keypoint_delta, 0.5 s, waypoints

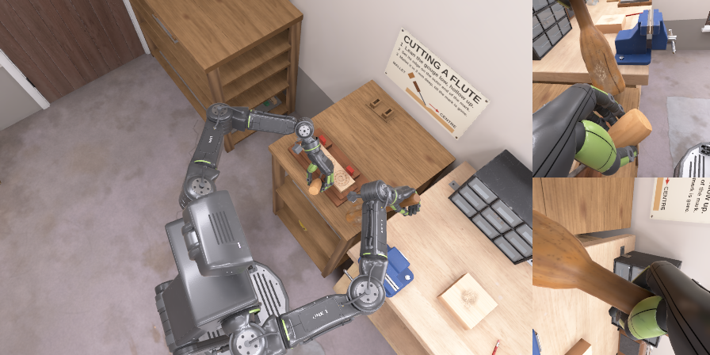R 434 1211 424, 53 69 -49, 48 22 85, 0, tips 13 48 120, 21 43 122, 3 45 122, -12 46 118, -27 47 108. L 154 1301 564, -20 87 -45, -89 3 46, 32, tips 15 -23 124, 21 -71 125, 4 -69 125, -12 -65 122, -27 -66 109. Base. Camera 2278, -2 91 42, 100 2 0

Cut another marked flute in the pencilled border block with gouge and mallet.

R491516501506496502506496502t512533479i497471479m502493495r500500500l500500500 L500500499514501494488501507t501464486i499524493m500510497r500504499l500500500 B500500500
